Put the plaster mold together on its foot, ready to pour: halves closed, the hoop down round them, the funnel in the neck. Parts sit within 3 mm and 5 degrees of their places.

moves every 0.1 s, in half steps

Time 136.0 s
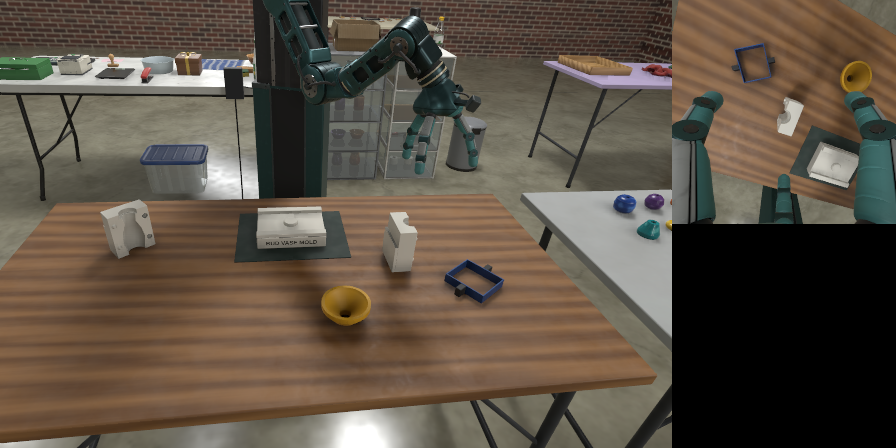C533 R555589451503598479400503499148t500416653i573542653m427542653e496566504

hold
R498502498500496502500t500506500i495497500m505497500
R496506499501488506500t500512500i490494500m510494500
R493512495500478512500t500511500i490494500m510494500
R491518494499468518500t500509500i491495500m509495500
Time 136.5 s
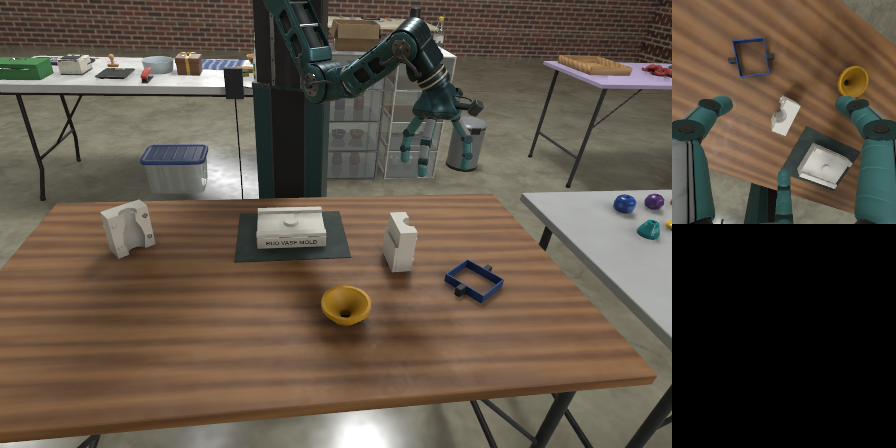C533 R554591450499598479401496487128t500427653i563536653m437536653e496565503

R490522492498460521500t500505500i497498500m503498500
R488524492496456523500t500500501
R486524492494454523500t500503501i489493501m511493501
R486524492492454522500t500498500i499499500m501499500
R487524494490454522500t500502499i497498500m503498500
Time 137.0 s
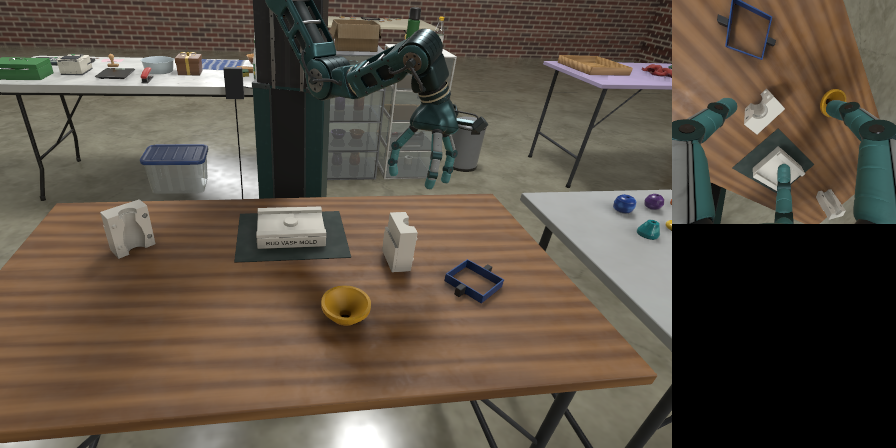C533 R550597448489595471417475450115t500430654i556532653m445532653e499562500

R485524495488454523500i504503499m496503499
R484524493485454519500
R484524493485454517500
R483524495485454517500
R481524495483452515500
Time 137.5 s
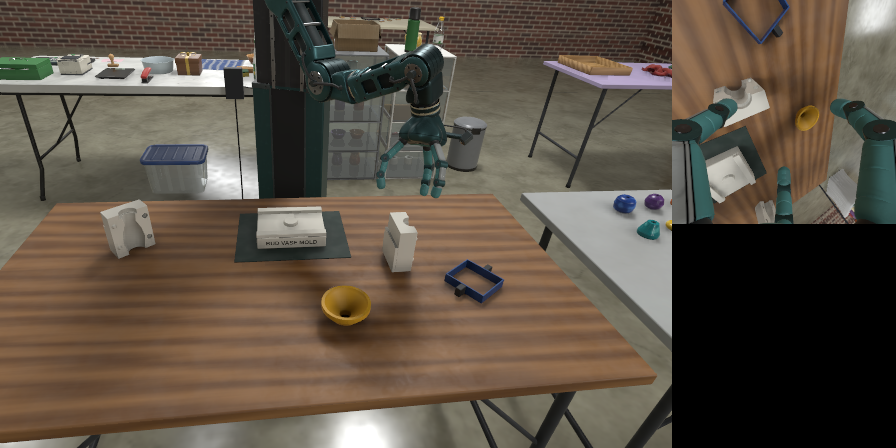C533 R546603446488589455447456427119t500432653i559534653m441534653e499564503

R481522495482452512500
R481520495481452510500
R479520496483452507500
R477520498483450507500
R475516499485450505500
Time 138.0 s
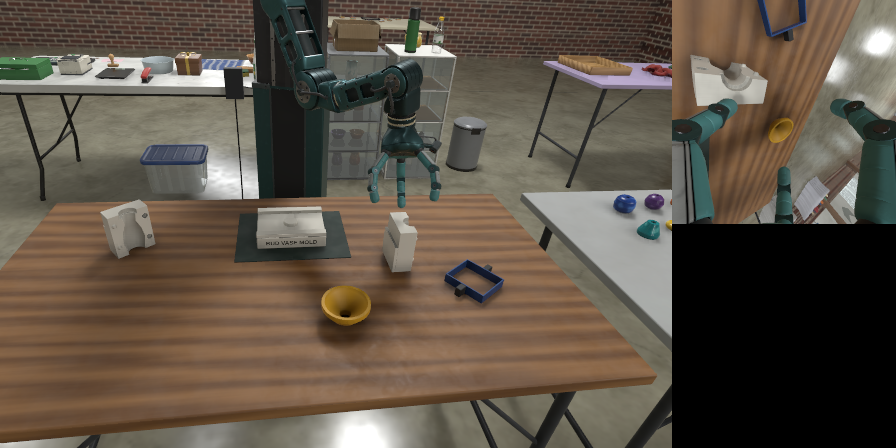C533 R541609444508579439492439421119t500432653i559534653m441534653e491571510

R475514499486450503500
R475514499488450502500
R476514500488448502500
R474514501490448500500
R474514501492448500500
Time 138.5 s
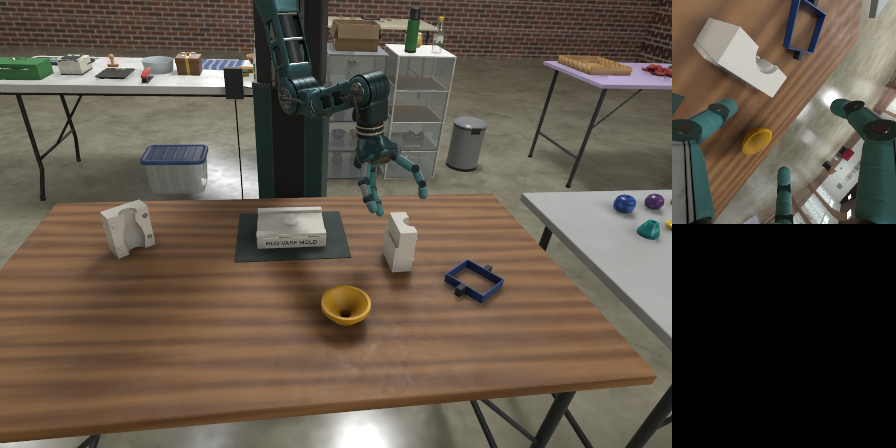C533 R534613444536572441528432433119t500432653i559534653m441534653e481577516

R474512501492448500500
R474512501492448500500
R474514503494448499500
R474514503494448499500
R476512502496448499500
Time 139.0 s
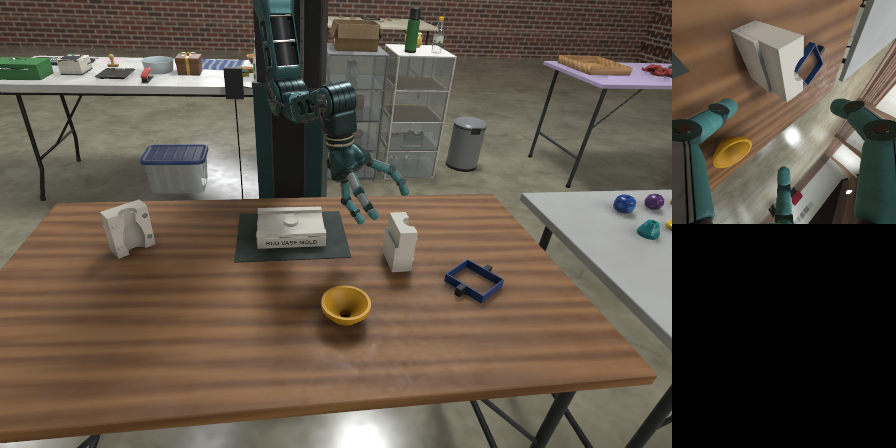C533 R529616445559569458552428455119t500432653i559534653m441534653e473579518

R478514502496448499500
R478514500495448497500
R478516502495448497500
R480518504495448497500
R485520505495448497500
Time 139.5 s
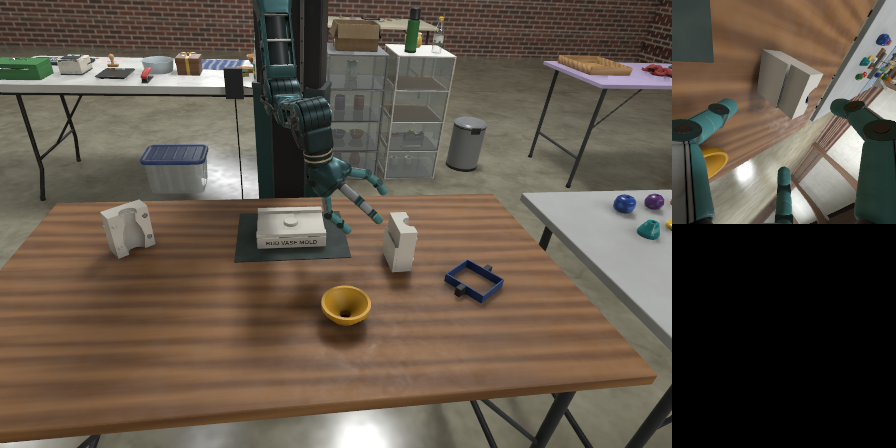C533 R523620447575566492565425490119t500432653i559534653m441534653e470578513

R493522503495450497500
R501528506498456498500
R511528506498470498500
R519526505498484498500
R517518505
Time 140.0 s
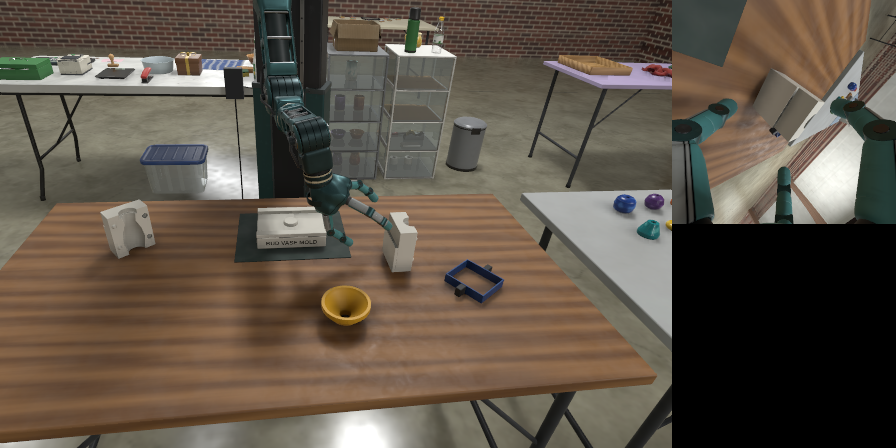C533 R525627449576564513563423511119t500432653i559534653m441534653e471575506

hold
hold
hold
R502502500
R511510502500500502500
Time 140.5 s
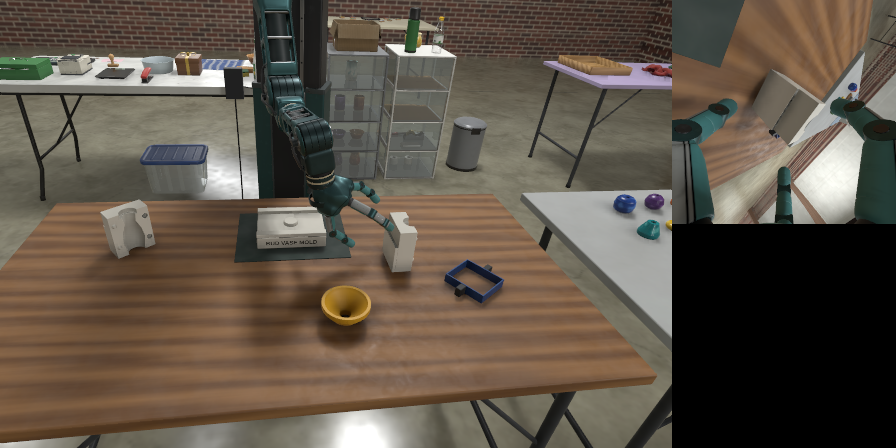C533 R525628449576564512563423511119t500432653i559534653m441534653e472575506

R521520504
R530526507
R534528506
R532528506
R527526505
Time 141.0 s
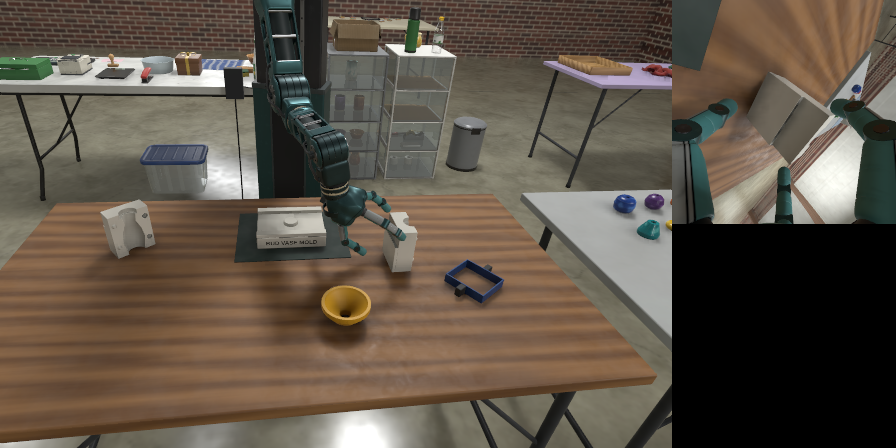C533 R534635450575565513564424510119t500432653i559534653m441534653e475574505

R523520506
R519514505
R511508502
hold
hold
hold
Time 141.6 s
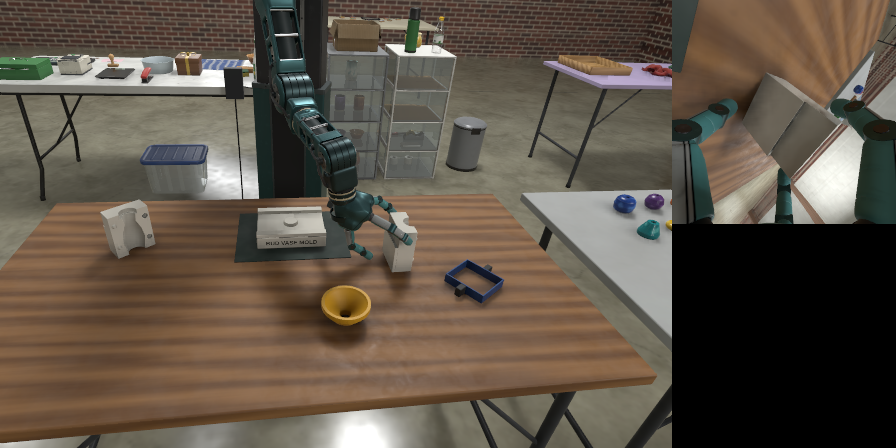C533 R537638451575565512564424511119t500432653i559534653m441534653e477573504

Rt500522501i484491501m516491501
Rt500525501i483490501m517490501
Rt500518503i483490501m517490501
Rt500514502i483490499m517490499
R498502500t500514502
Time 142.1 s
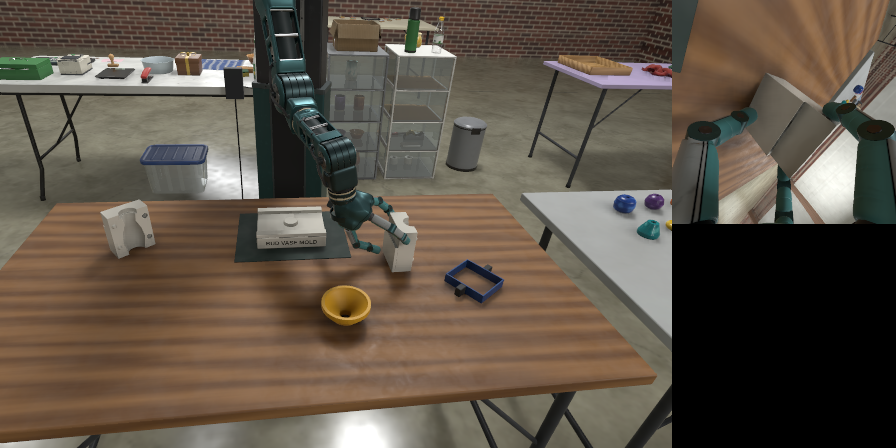C533 R537638451575565512564424511091t500455656i551529654m449529654e477573504

Rt500517500
Rt500518498
Rt500519497
Rt500516497
hold
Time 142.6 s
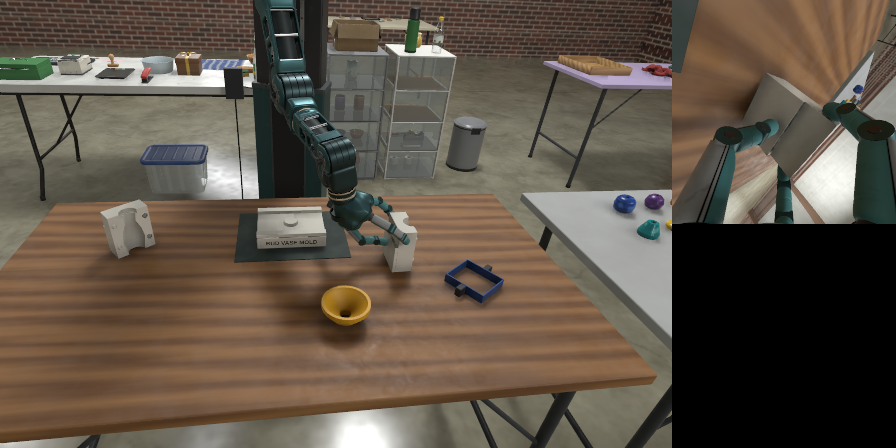C533 R537638451575564512564424510071t500485653i551529653m450529654e477573504

hold
hold
R500486500
R500470500
R502460498500498500500
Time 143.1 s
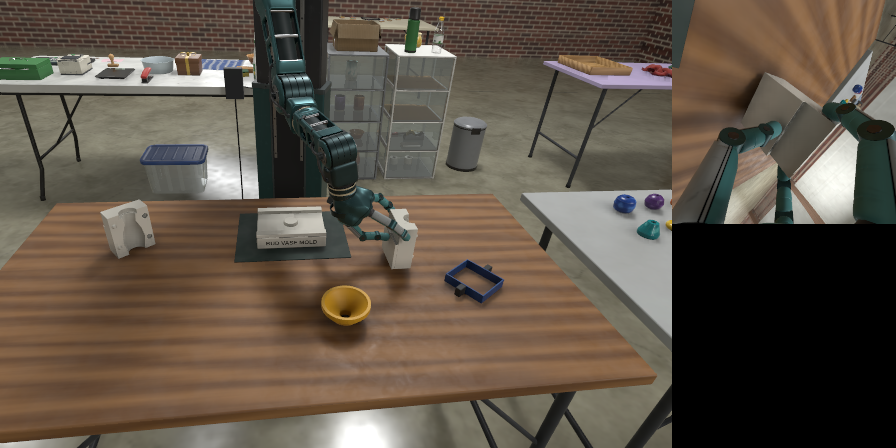C533 R537634451575565513564424510069t500487653i551529653m450529654e477574505

R500460500
R500472500
hold
R500496500
hold
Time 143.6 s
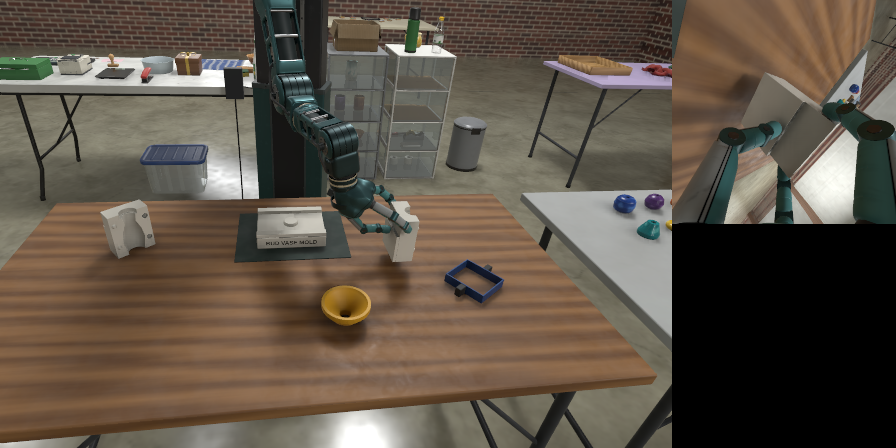C533 R537630451575565513564424511069t500487653i551529653m450529654e477574505

R496496501
R485494505500500498500
R469490510
R446484518500502498500
R427478524498502498500
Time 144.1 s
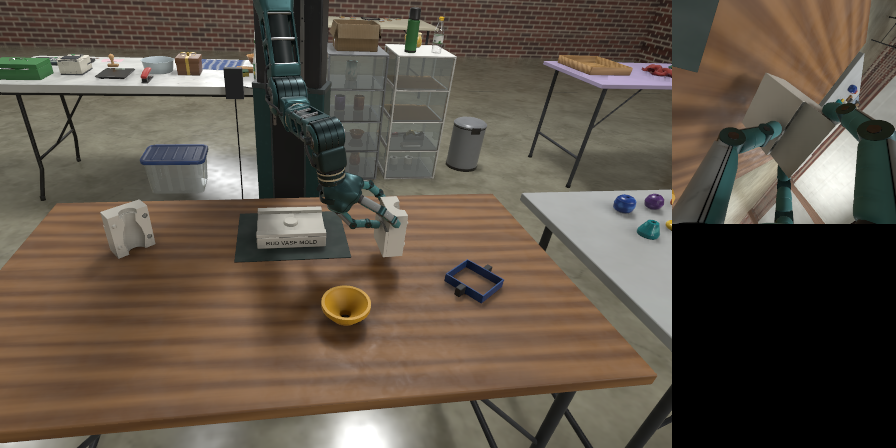C533 R529628454575565512564424511069t500487653i551529653m450529654e473576509

R414476528
R406474532498500498500
R404474532497500496500
R404476532497500496500
R402480532498500498500
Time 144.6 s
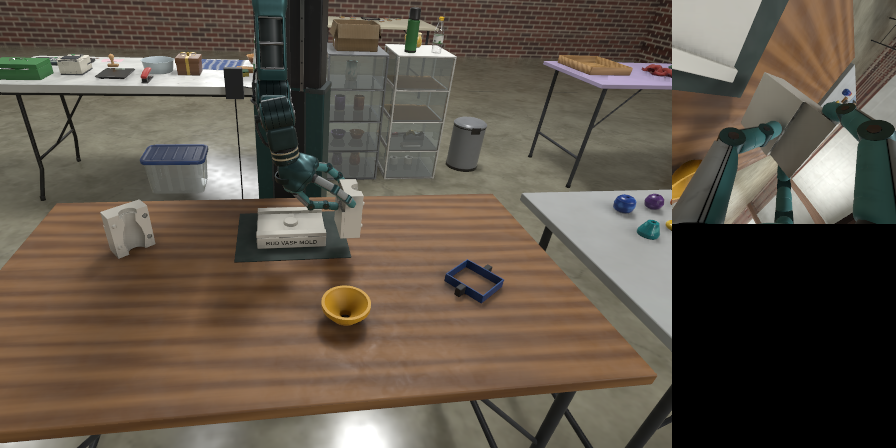C533 R504621462576564510563423512069t500487653i551529653m450529654e463582522

R402482532498502498500
R402486532498502498500
R402490531498500498500
R402496531498500498500
R404500530498502498500
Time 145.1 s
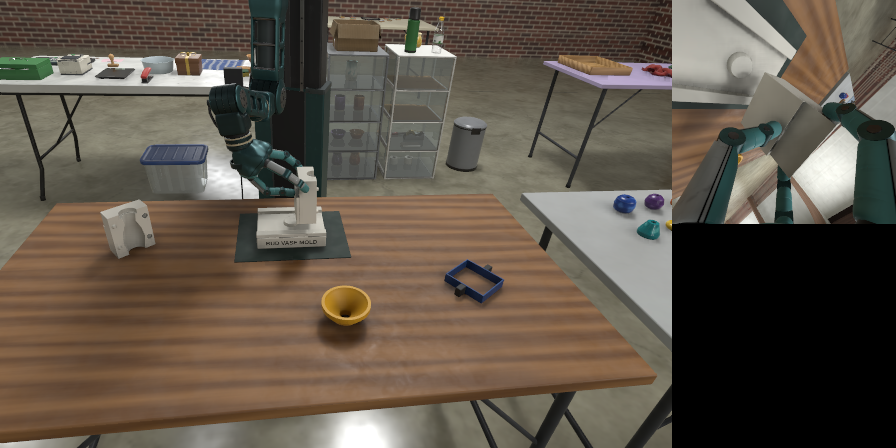C533 R477619471577563507562423514069t500487653i551529653m450529654e458583532

R414506528498502498500
R429510523498502498500
R454518515498502500500
R477522506
R492516501500500500500
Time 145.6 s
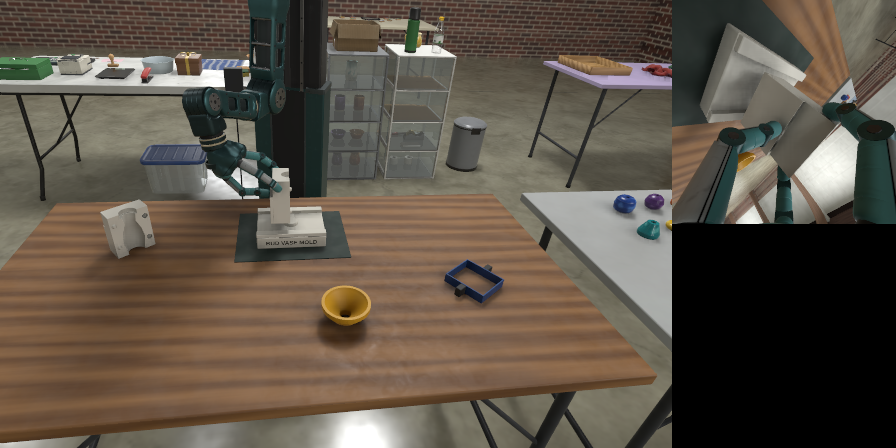C533 R464623475578563504562423514069t500487653i551529653m450529654e457584535

hold
hold
hold
R498504502
R498510502
R498510502
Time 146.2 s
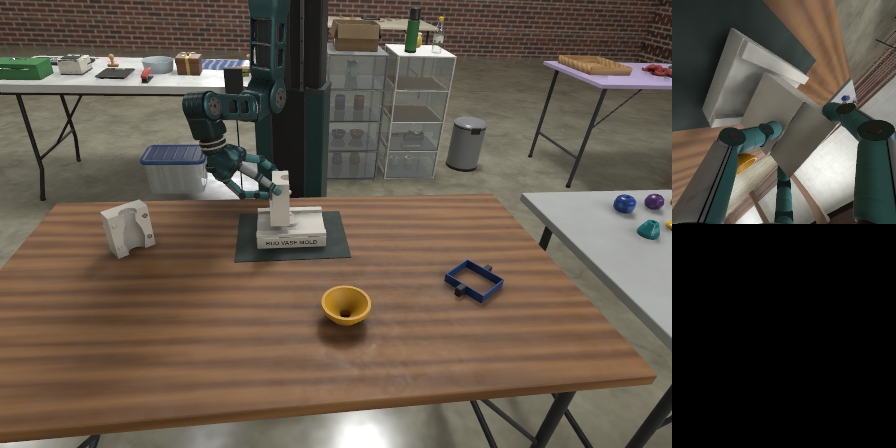C533 R464624475577563504562423514069t500487653i551529653m450529654e457584535

R500508500
R501508504
R499508506
R499506504
R502506500504500501500
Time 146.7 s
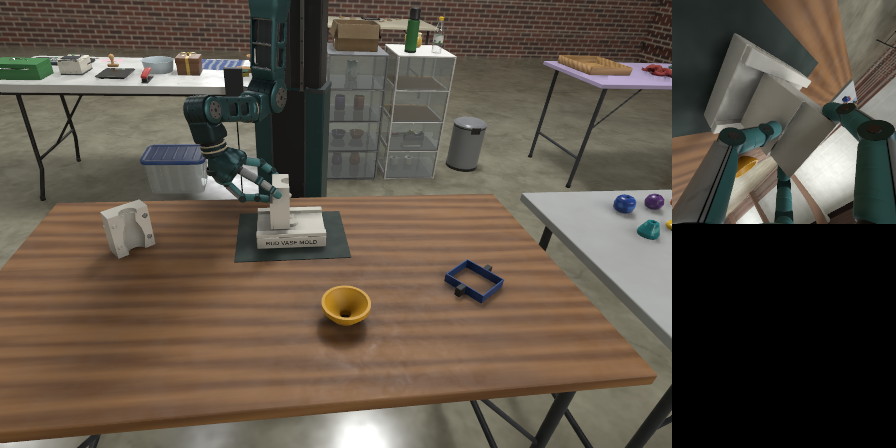C533 R464627476577563504562423514069t500487653i551529653m450529654e457584536

R503506495508500500500
R504506491511500502500
R502504491510500500500
R501502494508500500500
R500500498
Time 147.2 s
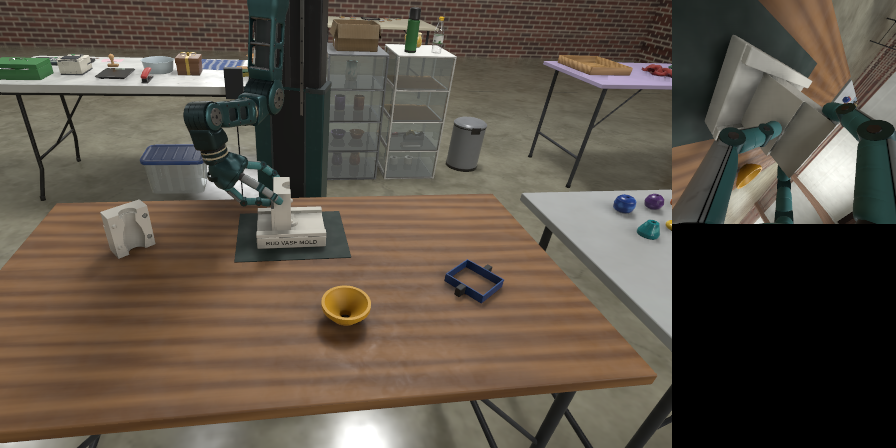C533 R465629474576564509563423508069t500487653i551529653m450529654e456583532

hold
hold
R500498500
Rt500489500i509505500m491505500
Rt500489499i512507499m488507499
Rt500478505i515509498m485509498
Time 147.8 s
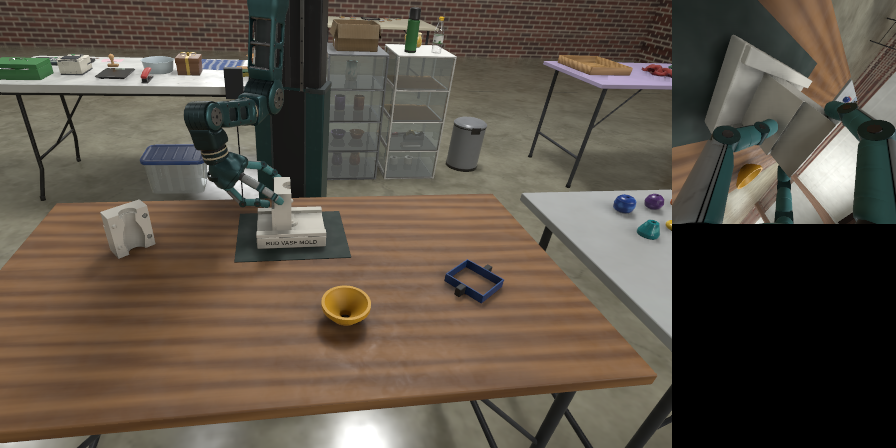C533 R465629474577564509563423508076t500482653i553531654m447530654e456583532

R500502500t500475504i510506498m490506498
Rt500475503i501501499m499501499
Rt500480499i496498500m503498500
Rt500480498m504498500
Rt500480497
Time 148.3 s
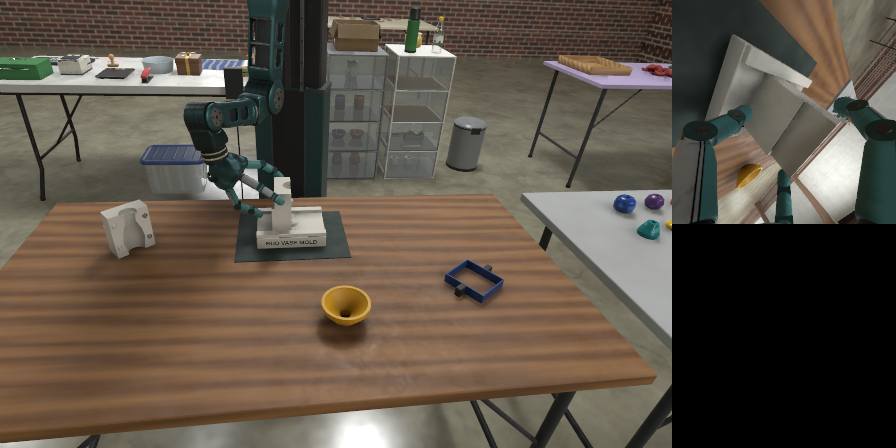C533 R465629474577564509563423508114t500446656i561535652m439535652e456583532

Rt500485497
hold
Rt500497499
hold
hold
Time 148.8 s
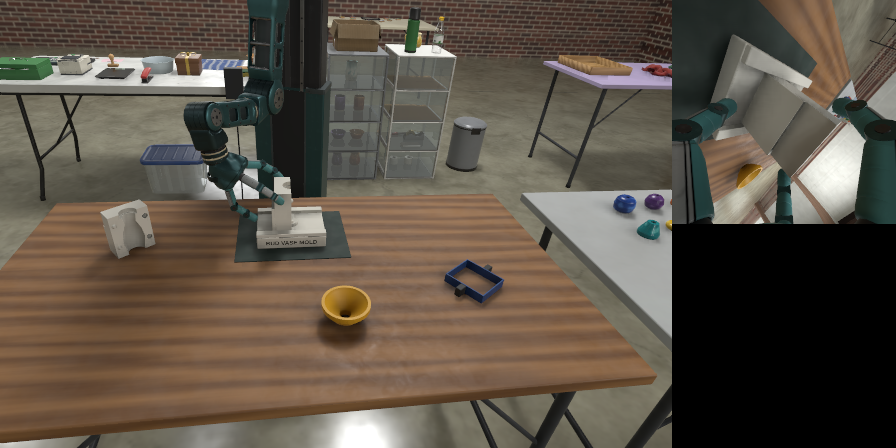C533 R465629474577564509563423508122t500431653i561535652m439535652e456583532

R488490500i499499500m501499500
R475480499
R467474496
R457474496500502500500
R436482496498510500500
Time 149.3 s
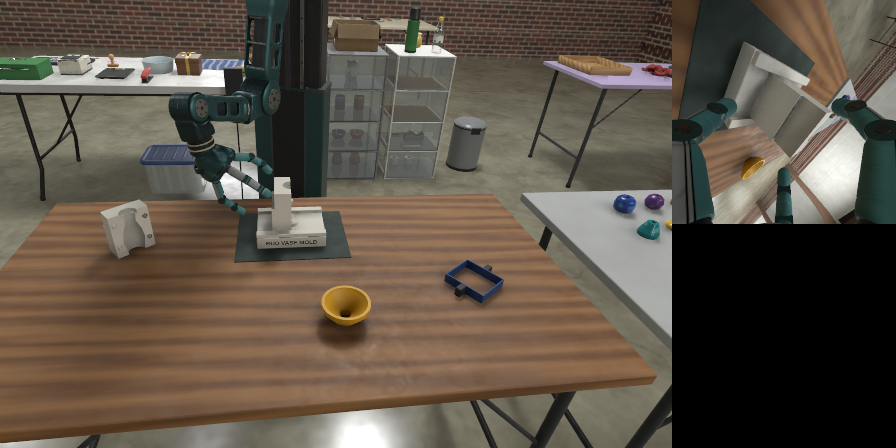C533 R456623473577564508563423507121t500431653i560535652m440534652e453583529

R418494495498518500500
R404500498500524500500
R396500499502528502500
R394500499500528502500
R394500501500528502500
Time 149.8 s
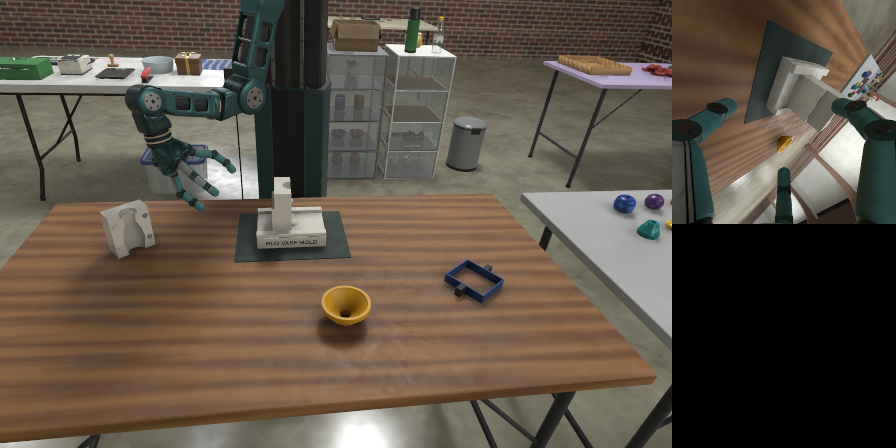C533 R429623473576564489563423492121t500431653i560535652m440534652e444581525

R396500501500528502500
R396500501502530502500
R394500501502532500500
R394502501500532500500
R394502501500530502500
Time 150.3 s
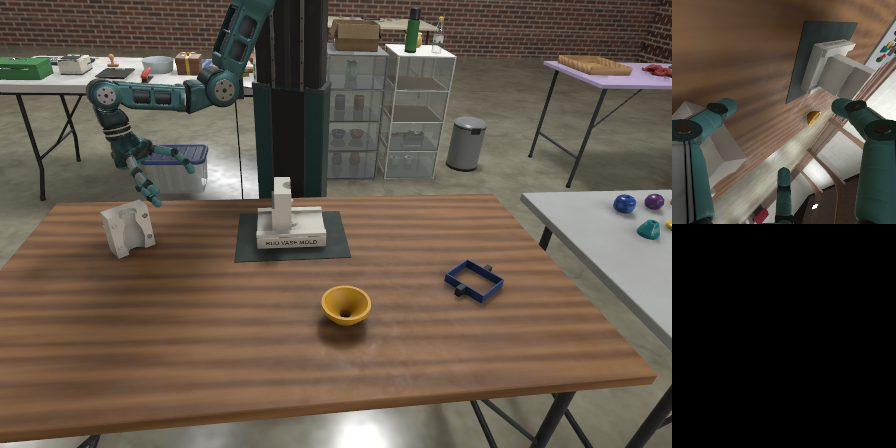C533 R401623473571563468558423474121t500431653i560534652m440534652e428575522

R396500501500530502500
R396502501500532502500
R400504498500532502500
R409508495500530502500
R425512492500526502500
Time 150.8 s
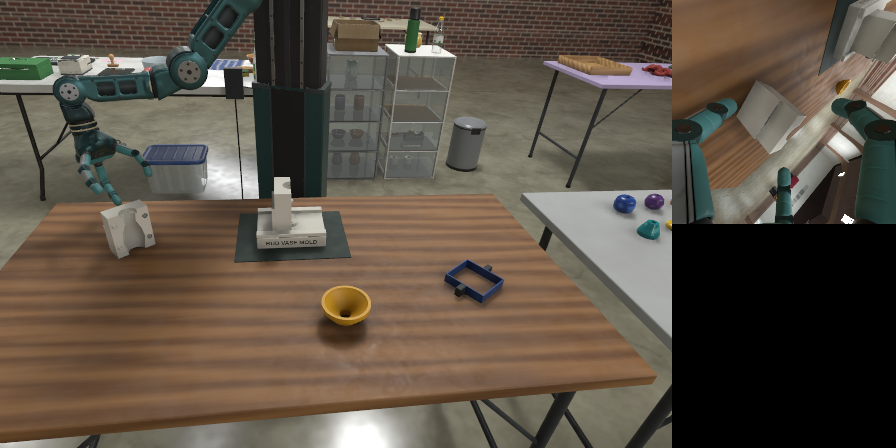C533 R374625472559564450548423459121t500431653i560534652m440534652e410565520

R457516488500518502500
R487518484500510502500
R502512489
R503504495
hold
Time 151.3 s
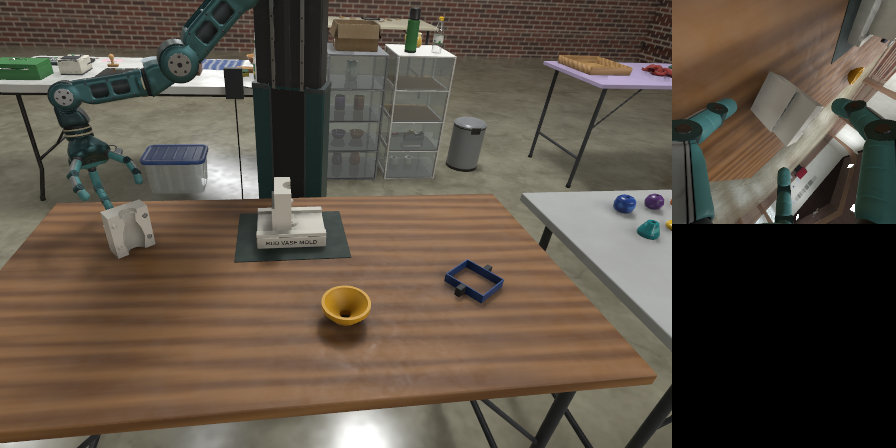C533 R371628469555564447546423456121t500431653i560534652m440534652e406560518

hold
R507510493
R515520483
R522528476502502500500
R523530473
